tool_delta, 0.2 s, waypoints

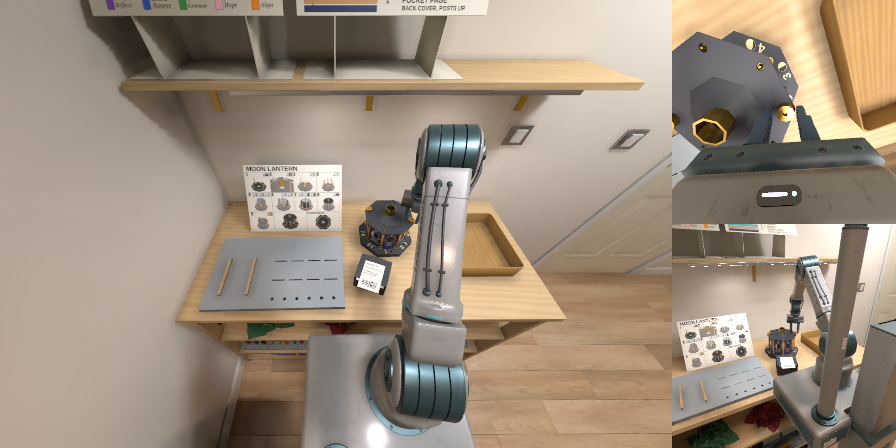R 300 658 604, 0 100 0, 93 0 -37, 34. Base. Head -1 49. Camera 813, 0 75 66, 100 0 0

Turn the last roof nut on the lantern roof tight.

R500501500500499442500 B500500500 E500500
